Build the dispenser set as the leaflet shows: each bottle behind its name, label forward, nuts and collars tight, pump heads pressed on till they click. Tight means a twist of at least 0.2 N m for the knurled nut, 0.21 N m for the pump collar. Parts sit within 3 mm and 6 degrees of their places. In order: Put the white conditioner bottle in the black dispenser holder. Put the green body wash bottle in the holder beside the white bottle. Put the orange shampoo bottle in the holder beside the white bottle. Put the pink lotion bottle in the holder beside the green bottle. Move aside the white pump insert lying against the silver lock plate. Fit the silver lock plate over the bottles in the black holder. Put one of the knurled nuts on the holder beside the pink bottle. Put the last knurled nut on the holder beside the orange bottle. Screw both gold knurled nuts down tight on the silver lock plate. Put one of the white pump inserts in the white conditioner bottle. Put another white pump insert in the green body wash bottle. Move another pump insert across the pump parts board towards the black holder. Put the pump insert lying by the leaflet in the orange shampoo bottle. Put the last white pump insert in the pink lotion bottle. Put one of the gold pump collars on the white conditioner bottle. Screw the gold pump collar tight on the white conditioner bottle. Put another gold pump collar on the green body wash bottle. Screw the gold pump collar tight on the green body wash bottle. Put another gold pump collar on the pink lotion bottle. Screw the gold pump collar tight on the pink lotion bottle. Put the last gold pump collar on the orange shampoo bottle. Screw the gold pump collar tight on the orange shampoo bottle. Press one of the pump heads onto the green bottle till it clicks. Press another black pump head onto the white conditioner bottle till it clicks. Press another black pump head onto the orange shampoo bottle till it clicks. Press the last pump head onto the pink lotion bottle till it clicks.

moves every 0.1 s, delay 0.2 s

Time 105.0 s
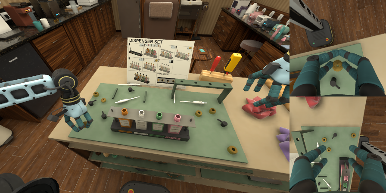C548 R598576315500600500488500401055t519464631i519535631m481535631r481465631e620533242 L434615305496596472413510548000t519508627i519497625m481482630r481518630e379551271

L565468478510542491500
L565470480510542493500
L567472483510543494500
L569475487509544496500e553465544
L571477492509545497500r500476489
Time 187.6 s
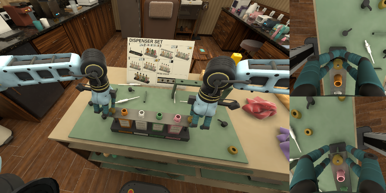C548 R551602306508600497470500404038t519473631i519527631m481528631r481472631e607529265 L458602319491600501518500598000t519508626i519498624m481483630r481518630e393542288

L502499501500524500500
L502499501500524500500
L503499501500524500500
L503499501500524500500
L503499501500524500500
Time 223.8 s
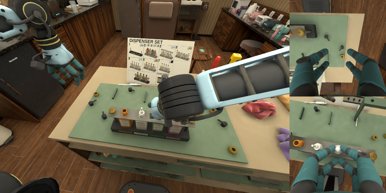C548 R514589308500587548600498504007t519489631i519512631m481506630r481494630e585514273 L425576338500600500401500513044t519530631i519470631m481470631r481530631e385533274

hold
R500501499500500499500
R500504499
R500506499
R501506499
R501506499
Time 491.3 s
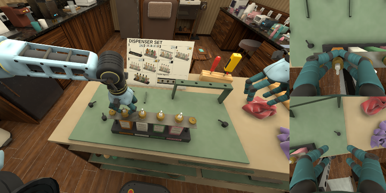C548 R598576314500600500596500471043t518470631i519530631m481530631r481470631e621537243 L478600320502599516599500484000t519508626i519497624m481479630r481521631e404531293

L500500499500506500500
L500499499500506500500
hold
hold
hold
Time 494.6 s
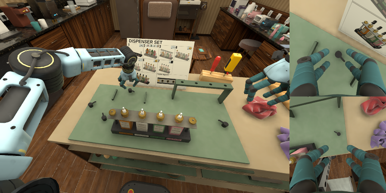C548 R598576314500600500596500471043t518470631i519530631m481530631r481470631e621537242 L474620381489596526593500537040t519528631i519472631m481472631r481528631e432548309

hold
L497511503501501500500
L496522506501502500500
L496528507
L496526506
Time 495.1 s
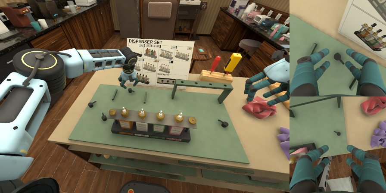C548 R598576314500600500596500471043t518470631i519530631m481530631r481470631e621537243 L473624382489596527593500536040t519528631i519472631m481472631r481528631e433550309

L497517503500501500500
hold
hold
hold
hold
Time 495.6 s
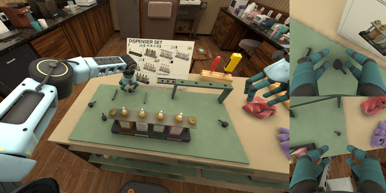C548 R598576314500600500596500471043t518470631i519530631m481530631r481470631e621537243 L473631384490596527594500535040t519528631i519472631m481472631r481528631e435554310

L499499499500499500500t500495500i500505500m500505500r500495500
hold
Lt500495500i500505500m500505500r500495500
Lt500495500i500505500m500505500r500495500
L499500499501501500500t500495500i500505500m500505500r500495500
Lt500495500i500505500m500505500r500495500
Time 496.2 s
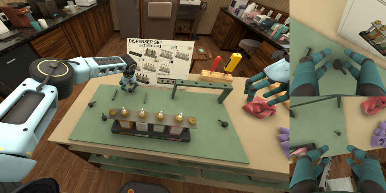C548 R598576314500600500596500471043t518470631i519530631m481530631r481470631e621537243 L473631384489596527593500536028t519521631i519477631m481478631r481522631e435554310

Lt500495500i500505500m500505500r500495500
Lt500495500i500505500m500505500r500495500
Lt500495500i500504500m500499500r500500499
Lt500495500i500504500r500500499
Li500504500m500500499
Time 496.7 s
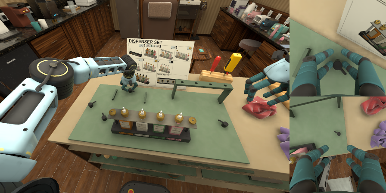C548 R598576314500600500596500471043t518470631i519530631m481530631r481470631e621537243 L473631384490595528594500535014t519514631i519484631m481481632r481519632e435554310

Li500504500
Lt500497499i500505498m500508498r500493498
L499499499500501500500t500492496i500513494m500517494r500484494
Lt500486493i500520489m500525489r500475489
L499498499t500487493i500519489m500527487r500473488
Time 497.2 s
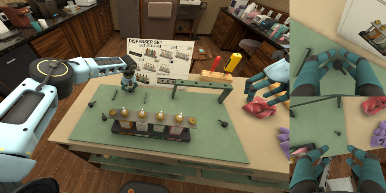C548 R598576314500600500596500471043t518470631i519530631m481530631r481470631e621537243 L473631384490595528594500535003t519509630i519490630m481482631r481518631e435554310

L500488496499501500500t500489494r500474488
L503476491499502499500
L512466478498509499500e488475497
L522463463498517500500
L529463451497523500500
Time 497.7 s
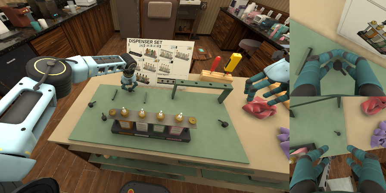C548 R598576314500600500596500471043t518470631i519530631m481530631r481470631e621537242 L473626383491596528595500533000t519505628i519495628m481483631r481517630e432550309

L532465445497525500500
L534466443496527500500
L535466442497527500500
L535466442497528500500
L535466442498528499500
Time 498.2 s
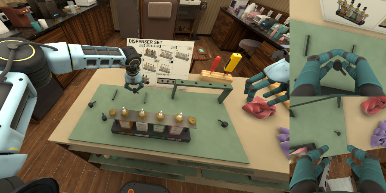C548 R598576314500600500596500471043t518470631i519530631m481530631r481470631e621537243 L487611363500596526600501499000t519505628i519495628m481483631r481517630e425538306

L534466442498527499500e501481493
L534466442499527499500
L535466442500527499500
L535467442500528499500
L533468445501527499500
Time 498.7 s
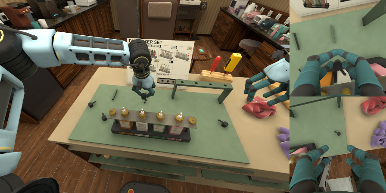C548 R598576314500600500596500471043t518470631i519530631m481530631r481470631e621537243 L502597338510597523592500461000t519505628i519495628m481483631r481517630e424529303

L530471448501525499500
L525475457501520498500
L519481466501516499500
L511488479
L505494489500505499500
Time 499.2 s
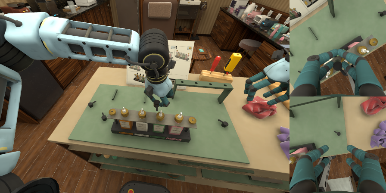C548 R598576314500600500596500471043t518470631i519530631m481530631r481470631e621537243 L515584317519596521573500431000t519505628i519495628m481483631r481517630e429524301

hold
hold
hold
hold
hold
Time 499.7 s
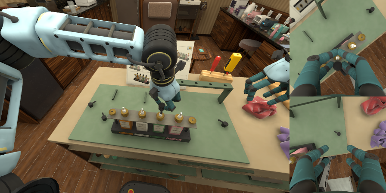C548 R598576314500600500596500471043t518470631i519530631m481530631r481470631e621537243 L518582314521596519568500427000t519505628i519495628m481483631r481517630e429524301

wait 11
L499500499502500500500
L499500499506500499500
L499500499510500498500
L499499498513500497500e498488493
L499500498513500497500
L499502498509500498500
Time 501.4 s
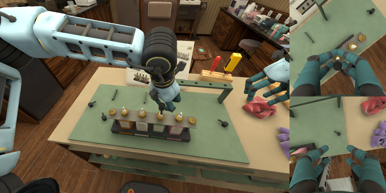C548 R598576314500600500596500471043t518470631i519530631m481530631r481470631e621537243 L518582314523594526568504427000t519505628i519495628m481483631r481517630e429522300

L499505499
L499507499
L499507500
L499506499
L499505499
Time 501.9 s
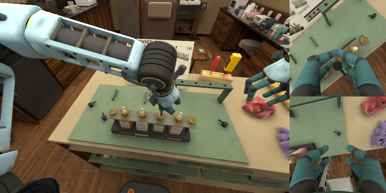C548 R598576314500600500596500471043t518470631i519530631m481530631r481470631e621537243 L518584314525590536568510428000t519505628i519495628m481483631r481517630e429520299

L499504499
L499503499
L498503499
L498503499
L498503499
